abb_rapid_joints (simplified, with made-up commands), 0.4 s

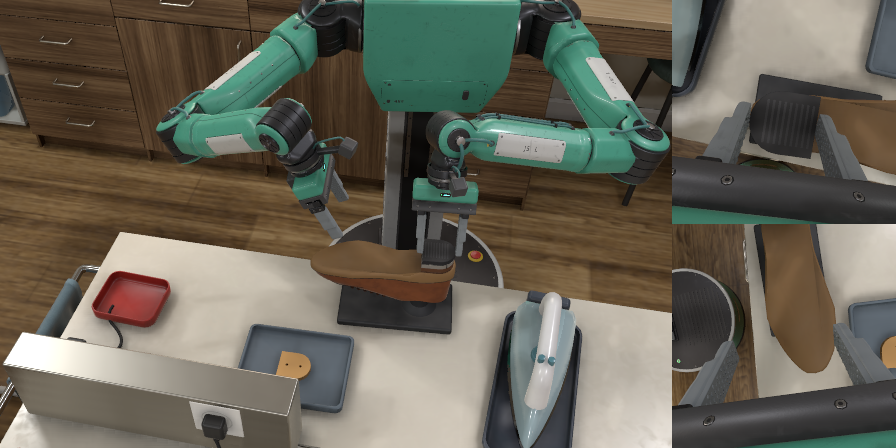R joints 72 43 -47 100 -84 101 -31, 594 -199 227, 3 43 -90, 100 -8 -1, 85. L joints 86 16 -75 98 64 -97 -108, 626 -15 179, 41 -3 -91, -8 -100 0, 58. Torso joints 623. Camera 1579 -158 1180, -71 -3 -71, -4 100 -1
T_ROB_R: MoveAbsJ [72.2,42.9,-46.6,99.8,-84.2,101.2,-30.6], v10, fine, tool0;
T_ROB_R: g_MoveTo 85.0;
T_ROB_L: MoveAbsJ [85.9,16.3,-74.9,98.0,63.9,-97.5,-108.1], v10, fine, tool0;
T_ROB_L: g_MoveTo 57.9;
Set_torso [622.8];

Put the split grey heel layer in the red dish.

T_ROB_R: MoveAbsJ [73.8,38.0,-48.6,98.7,-86.1,100.4,-27.4], v100, fine, tool0;
T_ROB_L: MoveAbsJ [87.4,17.4,-73.4,98.1,65.6,-98.7,-109.3], v60, fine, tool0;
T_ROB_L: g_MoveTo 47.2;
